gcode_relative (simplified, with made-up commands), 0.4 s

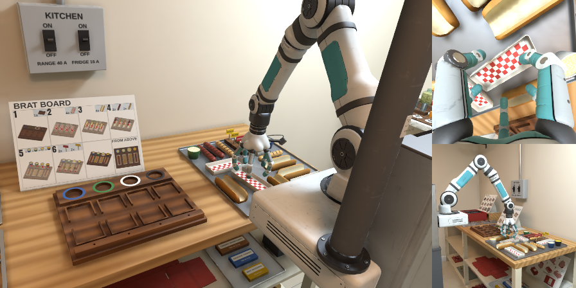R 523 -98 73, 0 0 -100, -11 99 0, 99, tips 0 -63 147, 52 -17 147, 32 44 147, -32 44 147, -52 -17 147. Base. Camera -286 631 688, 74 -51 -44, -53 -84 9

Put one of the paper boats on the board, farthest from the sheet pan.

G91 G1 X-0.1 Y-0.2 Z-1.8 A-0.1 B0.4 C0.1 S85.1
M100 (thumb) 0.0 7.4 -0.5
M100 (index) 0.5 0.0 0.0
M100 (middle) -0.2 -0.4 0.0
M100 (ring) 0.2 -0.4 0.0
M100 (little) -0.5 0.0 0.0
